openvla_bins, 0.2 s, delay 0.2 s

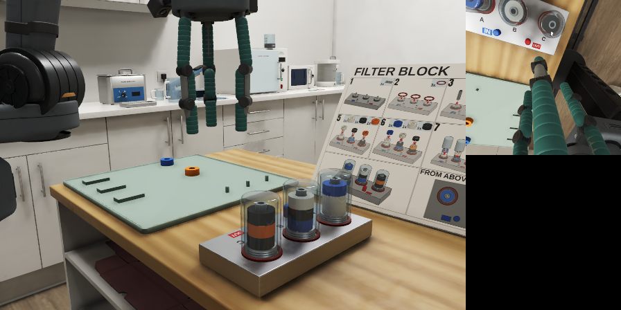R -25 -47 536, 3 98 22, 19 21 -96, 60. Base. Camera 267, -2 -98 -22

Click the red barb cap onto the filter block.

done
